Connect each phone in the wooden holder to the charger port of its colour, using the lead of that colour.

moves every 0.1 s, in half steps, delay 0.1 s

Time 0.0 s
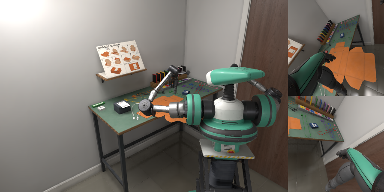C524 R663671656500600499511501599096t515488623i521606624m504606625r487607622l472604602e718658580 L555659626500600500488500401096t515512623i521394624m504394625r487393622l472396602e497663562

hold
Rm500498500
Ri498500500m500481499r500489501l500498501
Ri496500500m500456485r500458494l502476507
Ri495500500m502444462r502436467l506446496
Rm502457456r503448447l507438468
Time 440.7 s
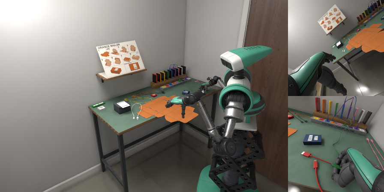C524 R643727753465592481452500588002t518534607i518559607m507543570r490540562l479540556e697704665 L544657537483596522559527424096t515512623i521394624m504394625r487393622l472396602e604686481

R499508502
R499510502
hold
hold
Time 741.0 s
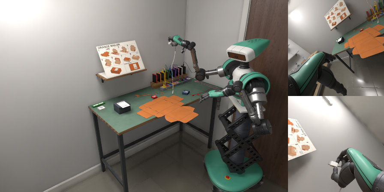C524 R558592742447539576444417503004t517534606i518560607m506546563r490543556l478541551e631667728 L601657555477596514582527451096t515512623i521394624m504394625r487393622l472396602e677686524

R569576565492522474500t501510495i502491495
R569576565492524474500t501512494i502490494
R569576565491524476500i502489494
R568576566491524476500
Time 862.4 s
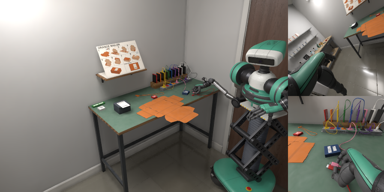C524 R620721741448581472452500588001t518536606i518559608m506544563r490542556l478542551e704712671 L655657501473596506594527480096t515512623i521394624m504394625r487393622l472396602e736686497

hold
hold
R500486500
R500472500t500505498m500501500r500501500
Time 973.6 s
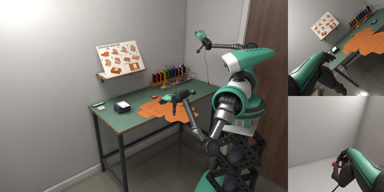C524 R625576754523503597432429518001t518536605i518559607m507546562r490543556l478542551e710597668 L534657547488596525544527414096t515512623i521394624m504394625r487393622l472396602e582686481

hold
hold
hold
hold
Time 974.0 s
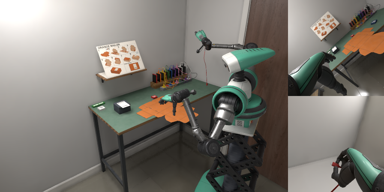C524 R625576754523503597432429518001t517536606i518559607m507546562r490543556l478542551e710597668 L534657547488596525544527414096t515512623i521394624m504394625r487393622l472396602e582686481

hold
hold
hold
hold
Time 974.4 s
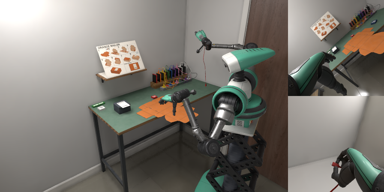C524 R625576754523503597432429518001t517536606i518559607m507546562r490543556l478542551e710597668 L534657547488596525544527414096t515512623i521394624m504394625r487393622l472396602e582686481

hold
hold
hold
hold
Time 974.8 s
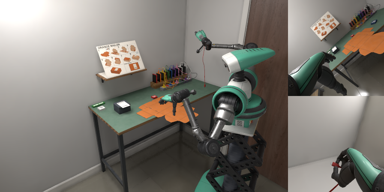C524 R625576754523503597432429518001t517536606i518559607m507546562r490543556l478542551e710597668 L534657547488596525544527414096t515512623i521394624m504394625r487393622l472396602e582686481

hold
hold
hold
hold
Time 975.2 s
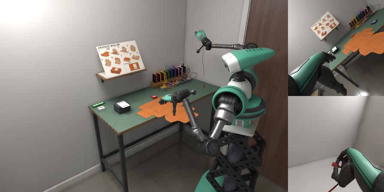C524 R625577754523503597432429518001t517536606i518559607m507546562r490543556l478542551e710597668 L534657547488596525544527414096t515512623i521394624m504394625r487393622l472396602e582686481

hold
hold
hold
hold
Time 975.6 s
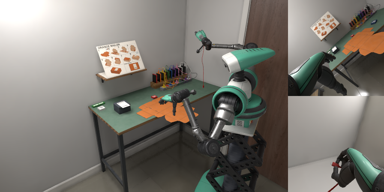C524 R625577754523503597432429518001t517536606i518559607m507546562r490543556l478542551e710597668 L534657547488596525544527414096t515512623i521394624m504394625r487393622l472396602e582686481

hold
hold
hold
hold
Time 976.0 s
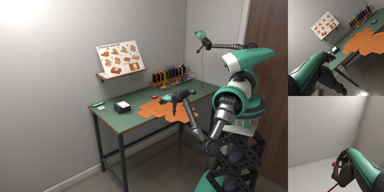C524 R625577754523503597432429518001t517536606i518559607m507546562r490543556l478542551e710597668 L534657547488596525544527414096t515512623i521394624m504394625r487393622l472396602e582686481

hold
hold
hold
hold
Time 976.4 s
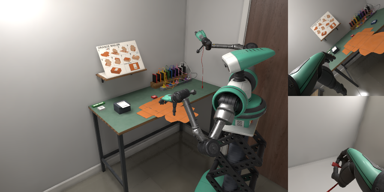C524 R625577754523503597432429518001t517536606i518559607m507546562r490543556l478542551e710597668 L534657547488596525544527414096t515512623i521394624m504394625r487393622l472396602e582686481

hold
hold
hold
hold
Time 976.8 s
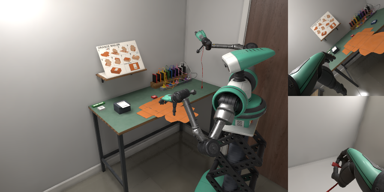C524 R625577754523503597432429518001t517536606i518559607m507546562r490543556l478542551e710597668 L534657547488596525544527414096t515512623i521394624m504394625r487393622l472396602e582686481

hold
hold
hold
hold
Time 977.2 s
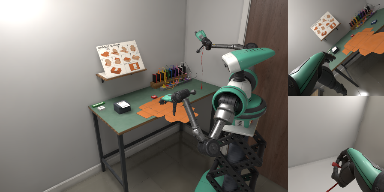C524 R625577754523503597432429518001t517536606i518559607m507546562r490543556l478542551e710597668 L534657547488596525544527414096t515512623i521394624m504394625r487393622l472396602e582686481

hold
hold
hold
hold
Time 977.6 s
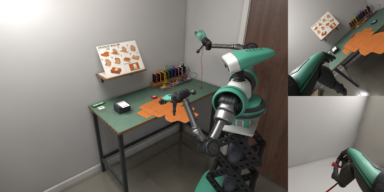C524 R625577754523503597432429518001t517536606i518559607m507546562r490543556l478542551e710597668 L534657547488596525544527414096t515512623i521394624m504394625r487393622l472396602e582686481

hold
hold
hold
hold
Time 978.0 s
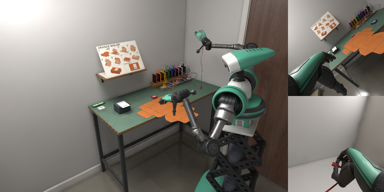C524 R625577754523503597432429518001t517536606i518559607m507546562r490543556l478542551e710597668 L534657547488596525544527414096t515512623i521394624m504394625r487393622l472396602e582686481

B500497505
B499493513
B498489522
B497484530
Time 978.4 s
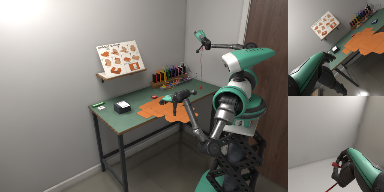C524 R621576754520503598432429516001t517536606i518559607m507546562r490543556l478542551e708597671 L535657545487596524546527416096t515512623i521394624m504394625r487393622l472396602e586686480

Rt501508496i502492496 B497479538
Rt501505498i501495498 B496475545
B496472552
Rt500505498 B496468560
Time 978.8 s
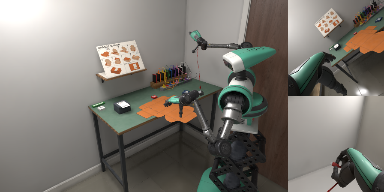C524 R606576756509503600430429508001t518536606i519559608m507546562r490543556l478542551e701597685 L545657538485596523556527422096t515512623i521394624m504394625r487393622l472396602e605686480

B496465566
B495462571
B495460575
B496457579
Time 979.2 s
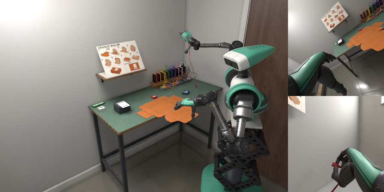C524 R579576753489503599430429494001t517536606i518559608m507546562r490543556l478542551e685597703 L562657528480596519570527434096t515512623i521394624m504394625r487393622l472396602e633686483

B496456582
B495455584
B495455585
B495454585
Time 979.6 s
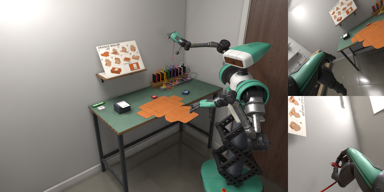C524 R548577744465503594433429478001t517536606i518559608m507546562r490543556l478542551e662597721 L586657521476596514584527453096t515512623i521394624m504394625r487393622l472396602e666686494

B495454584
B495455583
B496457580
B496459577
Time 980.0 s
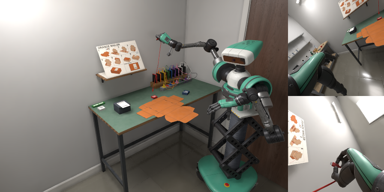C524 R519576727444503582441429462001t517536606i518559608m507546562r490543556l478542551e636597732 L611657520473596508593528475096t515512623i521394624m504394625r487393622l472396602e694686514

B495461573
B495464568
B496467562
B496470555
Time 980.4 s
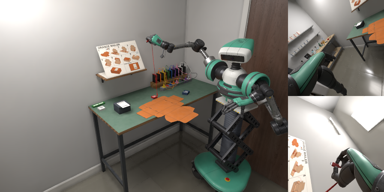C524 R499577707428503569450429451001t517536606i518559608m507546562r490543556l478542551e613597737 L631657524473596502596528495096t515512623i521394624m504394625r487393622l472396602e714686534

B496474548
B497478541
B498483533
B498487525
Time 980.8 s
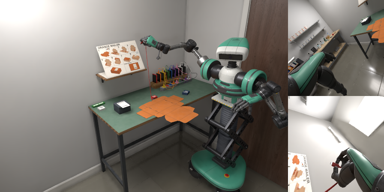C524 R487577692419503558457429444001t517536606i518559608m507546562r490543556l478542551e598597737 L644657529473596498596527508096t515512623i521394624m504394625r487393622l472396602e724686549

B498491516
B499496508
hold
hold
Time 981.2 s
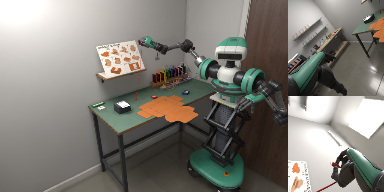C524 R485577688416503555460429443001t517536606i518559608m507546562r490543556l478542551e595597737 L647657530473596497595527512096t515512623i521394624m504394625r487393622l472396602e726686552

hold
hold
hold
hold
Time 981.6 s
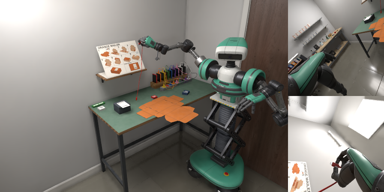C524 R485576687416503555460429442001t517536606i518559608m507546562r490543556l478542551e595597737 L648657530473596497595527512096t515512623i521394624m504394625r487393622l472396602e726686552

hold
hold
hold
hold
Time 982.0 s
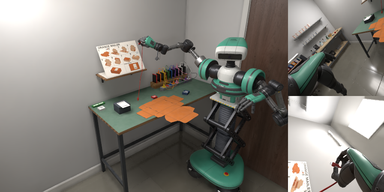C524 R485576687416503555460429442001t517536606i518559608m507546562r490543556l478542551e595597737 L648657530473596497595527512096t515512623i521394624m504394625r487393622l472396602e726686552

hold
hold
hold
hold
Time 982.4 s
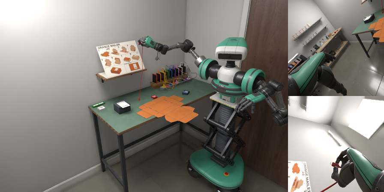C524 R485577687416503555460429442001t517536606i518559608m507546562r490543556l478542551e595597737 L648657530473596497595527512096t515512623i521394624m504394625r487393622l472396602e726686552

hold
hold
hold
hold
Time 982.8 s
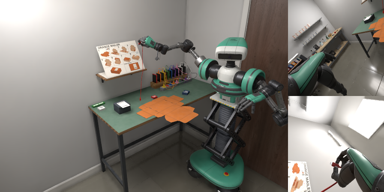C524 R485577687416503555460429442001t517536606i518559608m507546562r490543556l478542551e595597737 L648657530473596497595527512096t515512623i521394624m504394625r487393622l472396602e726686552

hold
hold
hold
hold
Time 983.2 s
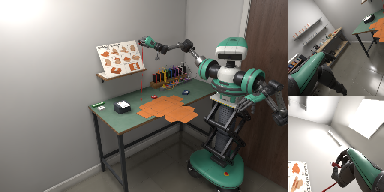C524 R485576687416503555460429442001t517536606i518559608m507546562r490543556l478542551e595597737 L648657530473596497595527512096t515512623i521394624m504394625r487393622l472396602e726686552

hold
hold
hold
hold
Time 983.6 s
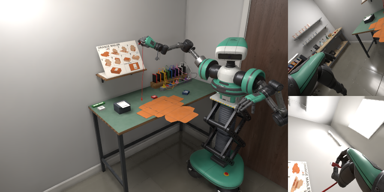C524 R485577687416503555460429442001t517536606i518559608m507546562r490543556l478542551e595597737 L648657530473596497595527512096t515512623i521394624m504394625r487393622l472396602e726686552

hold
hold
hold
hold
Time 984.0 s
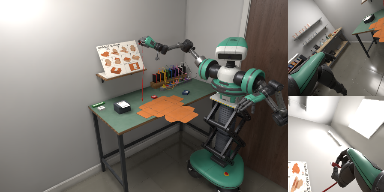C524 R485577687416503555460429442001t517536606i518559608m507546562r490543556l478542551e595597737 L648657530473596497595527512096t515512623i521394624m504394625r487393622l472396602e726686552

hold
hold
hold
hold
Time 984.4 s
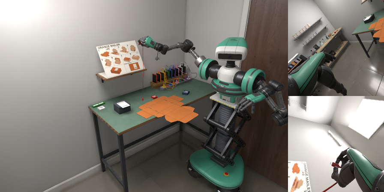C524 R485577687416503555460429442001t517536606i518559608m507546562r490543556l478542551e595597737 L648657530473596497595527512096t515512623i521394624m504394625r487393622l472396602e726686552

hold
hold
hold
hold
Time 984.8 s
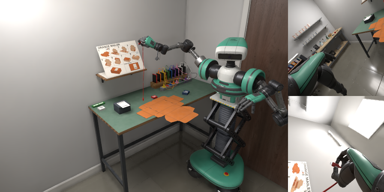C524 R485577687416503555460429442001t517536606i518559608m507546562r490543556l478542551e595597737 L648657530473596497595527512096t515512623i521394624m504394625r487393622l472396602e726686552

hold
hold
hold
hold
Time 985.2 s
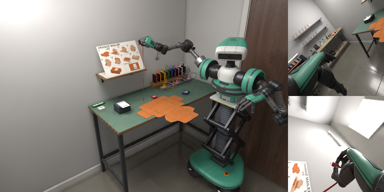C524 R485577687416503555460429442001t517536606i518559608m507546562r490543556l478542551e595597737 L648657530473596497595527512096t515512623i521394624m504394625r487393622l472396602e726686552

hold
hold
hold
hold
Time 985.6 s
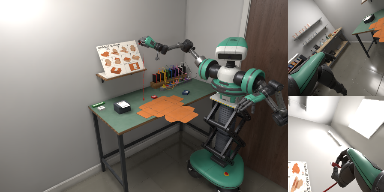C524 R485577687416503555460429442001t517536606i518559608m507546562r490543556l478542551e595597737 L648657530473596497595527512096t515512623i521394624m504394625r487393622l472396602e726686552

hold
hold
hold
hold
hold
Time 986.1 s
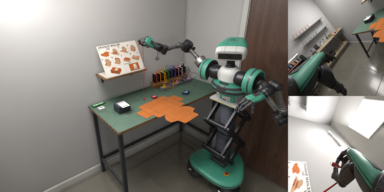C524 R485577687416503555460429442001t517536606i518559608m507546562r490543556l478542551e595597737 L648657530473596497595527512096t515512623i521394624m504394625r487393622l472396602e726686552

hold
hold
R513520522498510493500
R526542545495522486500
R539560564492532481500i501494497
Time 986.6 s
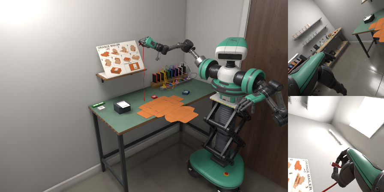C524 R488581692421507561453430447001t517536606i518559608m507546562r490543556l478542551e596597739 L647657530473596497595527512096t515512623i521394624m504394625r487393622l472396602e726686552

R546570575491538478500t501507497i501493496e521502518
R549576582491542476500t501508496i501492495e521500516
R549576584491544476500t501509496i502491495e518502513
R547576583489544474500t501511495i502490494e515506514
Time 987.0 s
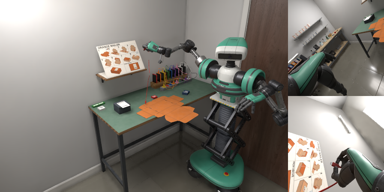C524 R498597709443523579430436468001t517536606i518559607m507546562r490543556l478542551e600599743 L648657530473596497595527512096t515512623i521394624m504394625r487393622l472396602e726686552

R547578583489544474500t502512494i503489493e513506512
R548578586491544476500i502489493e510506513
R548578586491544476500e509508512
R548576586491544476500i500489494e509508512
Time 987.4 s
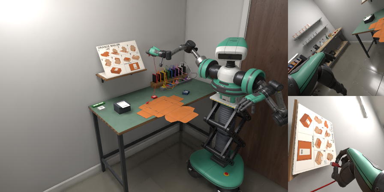C524 R509614727474536590414449496001t518536606i518558607m507546562r490543556l478542551e603600746 L648657530473596497595527512096t515512623i521394624m504394625r487393622l472396602e726686552

R548578586489542474500e507510510
R547578588488542476500e506510512
R547580588490544477500e504512511
R547580588491544476500e501512508
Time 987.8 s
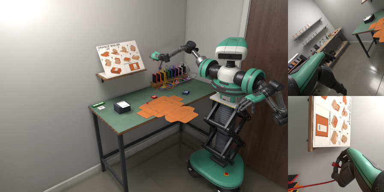C524 R521630745508544589410465526001t518536606i518558607m507546562r490543556l478542551e605603749 L648657530473596497595527512096t515512623i521394624m504394625r487393622l472396602e726686552

R545580589491542476500e503500500
R545580589491542476500e501482488
R547580590491542476500e493480482
R547578590490542477500e486498492
